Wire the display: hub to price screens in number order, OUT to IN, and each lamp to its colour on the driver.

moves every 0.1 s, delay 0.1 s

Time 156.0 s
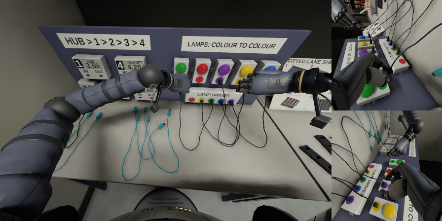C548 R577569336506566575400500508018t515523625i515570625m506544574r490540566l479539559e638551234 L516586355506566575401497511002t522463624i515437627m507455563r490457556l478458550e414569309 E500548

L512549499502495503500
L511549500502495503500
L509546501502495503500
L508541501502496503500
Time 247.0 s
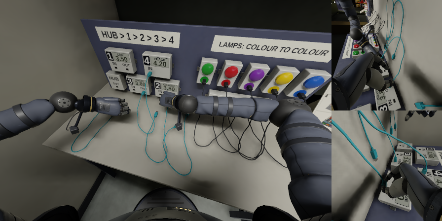C548 R504611363519567572403500526003t515535624i517561625m507544566r491541558l479540553e595568304 L448601340520567571404500528018t515477624i515431625m506457574r490460566l479461559e364559256 E500548

R501500503
hold
Rm500501499r500501499l500501499
R500500500
R501499502501500503500
R503499504502500506500r500502499
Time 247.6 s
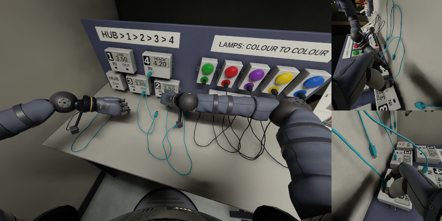C548 R505611365519567572403500526003t515535624i517561625m507545563r490542556l478542551e595567304 L448601340520567571404500528018t515477624i515431625m506457574r490460566l479461559e364559256 E500548

R503500505
R503500505501500502500
R501500505
R502500505
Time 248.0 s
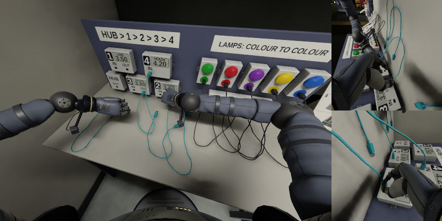C548 R505610367515566573404494526003t515535624i517561625m507545563r490543555l478542551e597569302 L448601340520567571404500528018t515477624i515431625m506457574r490460566l479461559e364559256 E500548

R502500504
R503500504
R503501504
Rt503516495
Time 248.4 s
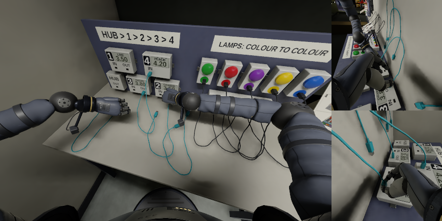C548 R506610369515566573404493525003t516535624i517561625m507545563r490543555l478542551e597569303 L448601340520567571404500528018t515477624i515431625m506457574r490460566l479461559e364559256 E500548

hold
R502500503
Rt502520492i502479492r500500501
R503501505t504531485i505469484m500500501
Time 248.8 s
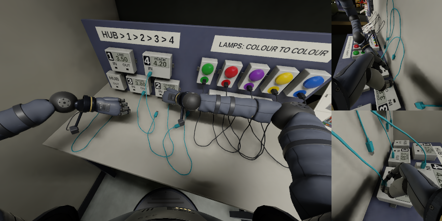C548 R506610369515566573404493525003t517535624i517561625m507545563r490543555l478542551e598569303 L448601340520567571404500528018t515477624i515431625m506457574r490460566l479461559e364559256 E500548

R505501507t504535482i506466481
R506501509i507465481
R507501511
R507502511m500500499r499500499
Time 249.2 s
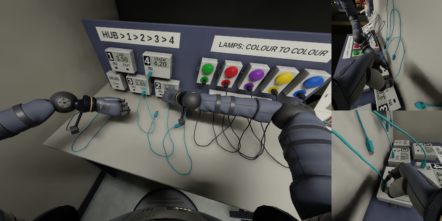C548 R507610370514566573403493525002t516536624i516561625m507545563r490543556l478542551e598569303 L448601340520567571404500528018t515477624i515431625m506457574r490460566l479461559e364559256 E500548

R508501511
R510502513
R511502515
R512502516
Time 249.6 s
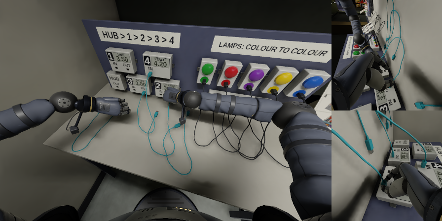C548 R507610371513567573403493524002t518536624i517561625m507545563r489543556l478542551e598569303 L448601341520567571404500528018t515477624i515431625m506457574r490460566l479461559e364559257 E500548

R513503518
R514503520
R515503520
R514503517
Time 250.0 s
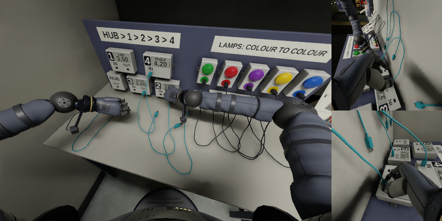C548 R508610373513567573403493523001t518537623i517561625m507545562r489543556l478542551e599568303 L448601341520567571404500528018t515477624i515431625m506457574r490460566l479461559e364559257 E500548

hold
hold
R510503512
R506502506e499498501
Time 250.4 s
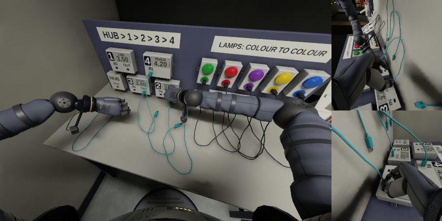C548 R508610373512567573403493523001t518537623i517562625m507545562r489543556l478542551e599568303 L448601341520567571404500528018t515477624i515431625m506457574r490460566l479461559e364559257 E500548

R502502501
R500501496
R500500496
hold
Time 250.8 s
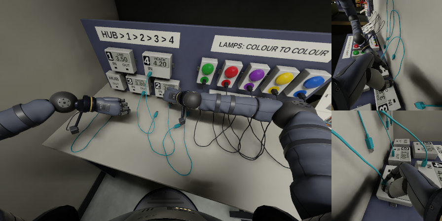C548 R507611370515566574403493525001t516537623i516562625m507545562r489543556l478542551e598568302 L448601340520567571404500528018t515477624i515431625m506457574r490460566l479461559e364559255 E500548

hold
R500499499500500500500
hold
hold
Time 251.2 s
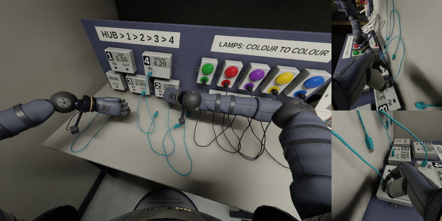C548 R507611371514566574404493525001t516537623i516562625m507545562r489543556l478542551e598568302 L448601340520567571404500528018t515477624i515431625m506457574r490460566l479461559e364559256 E500548

hold
R500499499t506534482
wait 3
Rt505533484i506466483
R500500499t502517494i502483494
Rt500499500i500501500
Rt500499500i500502500
Rt501498500i501503500
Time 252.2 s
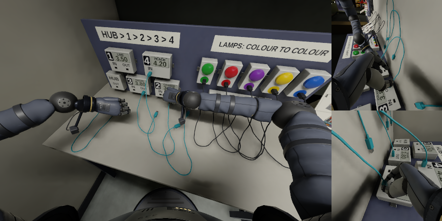C548 R507611371515566574403493525003t515535624i515562625m507545562r489543556l478542551e598568302 L448601340520567571404500528018t515477624i515431625m506457574r490460566l479461559e364559256 E500548

Rt500497500i500503500
Ri500503500
Rt500495500i500501500m500499502r500499501l500499501
Rt500497500i500499500m500499506r500499502
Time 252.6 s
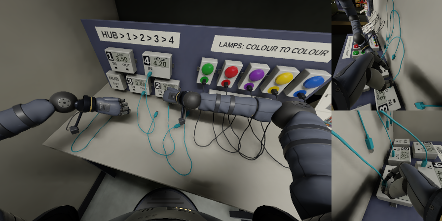C548 R507611371515566574404493525008t515532624i516566626m507545562r489543556l478542551e598568303 L448601340520567571404500528018t515477624i515431625m506457574r490460566l479461559e364559256 E500548

R500495497t500493500i499503500m500499508r500498506l501498505
R499489491m500499507r500499504l501499503
R501479484499500499500m499500505r500499507l501499506
R506471479
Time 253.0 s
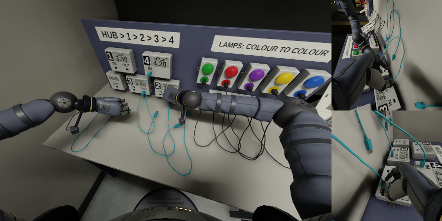C548 R507608369515566574404493525015t515526624i515569626m507543570r490541561l478540555e598567302 L448601340520567571404500528018t515477624i515431625m506457574r490460566l479461559e364559256 E500548

R514466477500501498500m500500502r500499503l501499504 L506497500
R521465476m500500502r500500502 L514494500
R526465476499500499500l500500501 L526490501
R530467476499500499500r500500501e528475478 L538487502
